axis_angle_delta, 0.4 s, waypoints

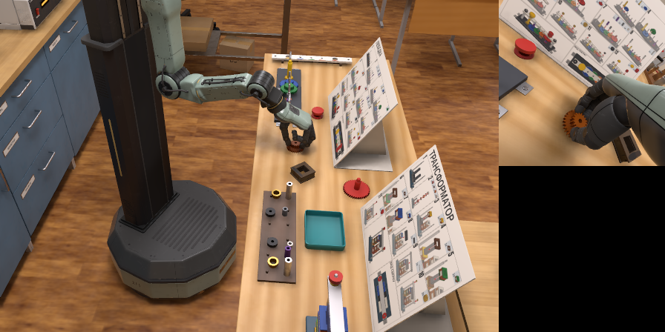R 522 73 27, 0 0 -100, 91 42 0, 27, tips 20 34 149, 31 80 150, 8 80 150, -14 49 78. Base. Camera 983 -1142 1053, -35 66 -66, 88 48 2

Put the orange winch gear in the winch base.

position: 0.0 0.0 2.5; rotation: -0.72 -0.33 0.61 0.3; gripper: 1.1; thumb: 0.2 2.3 -0.7; index: -0.1 -1.0 -0.3; middle: 0.0 -1.3 -0.5; ring: 0.0 0.0 -0.4
base: 0.0 0.0 0.0
